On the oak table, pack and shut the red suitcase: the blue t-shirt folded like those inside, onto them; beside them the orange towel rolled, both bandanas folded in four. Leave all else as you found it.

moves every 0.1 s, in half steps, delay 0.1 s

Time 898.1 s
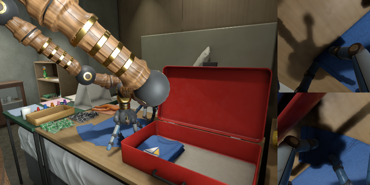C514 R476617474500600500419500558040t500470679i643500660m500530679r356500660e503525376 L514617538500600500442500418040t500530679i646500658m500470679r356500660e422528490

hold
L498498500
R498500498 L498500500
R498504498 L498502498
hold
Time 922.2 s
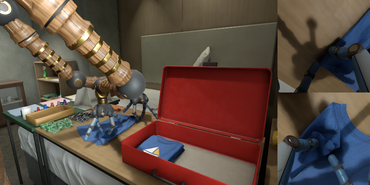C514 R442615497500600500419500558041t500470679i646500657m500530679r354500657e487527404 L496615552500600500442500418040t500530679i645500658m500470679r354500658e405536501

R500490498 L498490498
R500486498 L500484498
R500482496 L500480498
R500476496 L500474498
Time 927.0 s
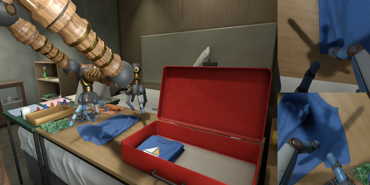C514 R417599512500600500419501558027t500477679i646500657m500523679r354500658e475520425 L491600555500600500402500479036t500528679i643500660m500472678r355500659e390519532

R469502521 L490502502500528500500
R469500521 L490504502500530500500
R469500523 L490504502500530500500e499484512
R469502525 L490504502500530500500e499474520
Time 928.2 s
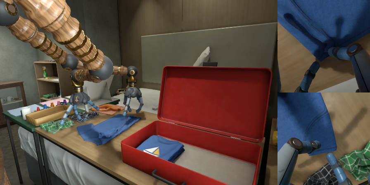C514 R397605529500600499418501558027t500477679i646500657m500523679r354500658e452514442 L485606558500600500411500546036t500528679i643500660m500472678r355500659e384511540

R481508517 L490534504500520500500e510494500
R487504513 L494538500500514500500e514490501
R490502508 L496532500500508500500e516492499
R492502504 L496522500500506500500e512500495
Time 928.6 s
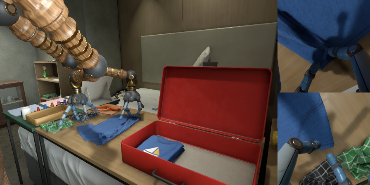C514 R394606532500600500418501558027t500477679i646500657m500523679r354500658e446513445 L483614559500600500418500557036t500528679i643500660m500472678r355500659e386509541

R496500502 L496512498
hold
hold
L500496496
hold
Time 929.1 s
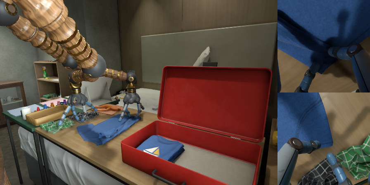C514 R394607533500600500418500558027t500477679i646500657m500523679r354500658e446513445 L483616559500600500419500558036t500528679i643500660m500472678r355500659e386510540

hold
hold
L500500500t500497500i503500497m500502500
L502502502t500496500m500504500
L502504502t500496500i503500497
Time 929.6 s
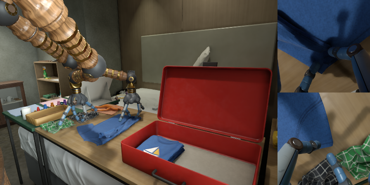C514 R394607533500600500418500558027t500477679i646500657m500523679r354500658e446513445 L483616559500600500418500558034t500526679i643500661m500473678r355500659e387510540

L502504500t500496500m500504500
Lt500496500m500504500
Lt500496500m500504500
Lt500496500m500505500
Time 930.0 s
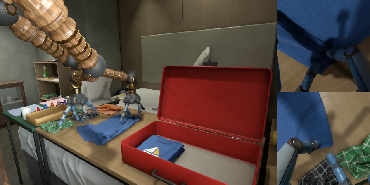C514 R394607533500600500418500558027t500477679i646500657m500523679r354500658e446513445 L484617560500600500418500558024t500521679i642500661m500478679r355500659e388510539

Lt500496500m500505500
Lt500496500m500505500
Lt500495500m500505500
Lt500495500m500505500
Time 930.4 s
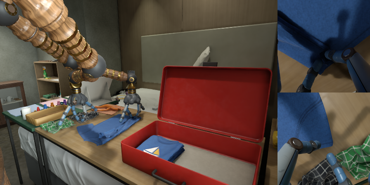C514 R394607533500600500418500558027t500477679i646500657m500523679r354500658e446513445 L483617560500600500418500558013t500516679i642500661m500483679r355500659e387510539

Lt500495500m500505500
Lt500495500m500506500
Lt500495500m500506500
Lt500495500m500507500
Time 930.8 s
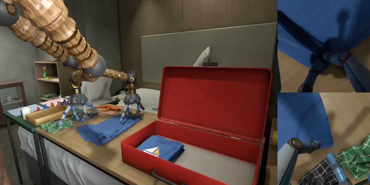C514 R394607533500600500418500558027t500477679i646500657m500523679r354500658e446513445 L483617560500600500418500558001t500510679i642500661m500489680r355500659e387510539

Lt500494500m500508501
Lt500492499m500509499
Lt500491495i503500497m500513494r500500499
Lt500486491i499500501m500522489r504500503
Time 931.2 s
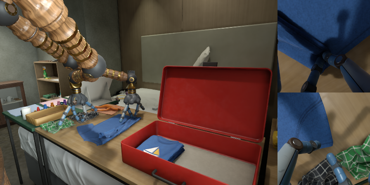C514 R394607533500600500418500558027t500477679i646500657m500523679r354500658e446513445 L483617560500600500418500558000t500509682i642500661m500491683r355500659e387510539

Lt500482488i495500504m500527485r507500506
Li493500505r507500505
Li492500506r506500504
L500496498i492500506r505500504
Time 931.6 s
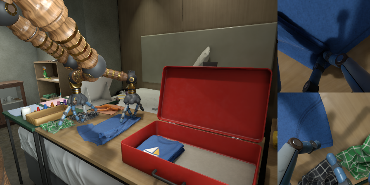C514 R394607533500600500418500558027t500477679i646500657m500523679r354500658e446513445 L483617560500600500418500558000t500511682i635500666m500493682r366500667e387510539

L500494498i492500505r508500505
L502492496i496500503
L504488496i498500501
L506482494i498500501r505500503
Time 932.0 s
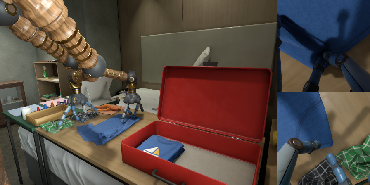C514 R394607533500600500418500558027t500477679i646500657m500523679r354500658e446513445 L484616560500600500418500558000t500511682i629500671m500493682r374500672e388510540

L508480494i500500499r505500503
L510480494r504500502
L512480493
L514480491r501500500
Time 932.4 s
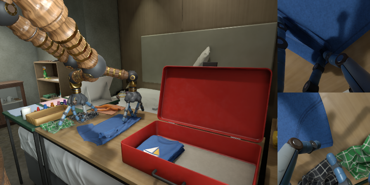C514 R394607533500600500418500558027t500477679i646500657m500523679r354500658e446513445 L486613559500600500418500558000t500511682i622500675m500493682r379500675e389508540

L515482489r502500501
L515484489r503500501
L515486489
L517486489r502500501
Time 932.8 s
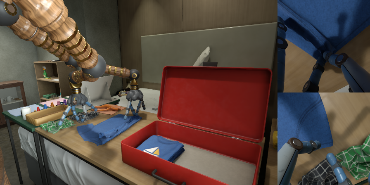C514 R394607533500600500418500558027t500477679i646500657m500523679r354500658e446513445 L489609557500600500418500558000t500511682i623500675m500493682r382500676e392507540

L517488489r502500501
L517490489
L515492489
L513492489
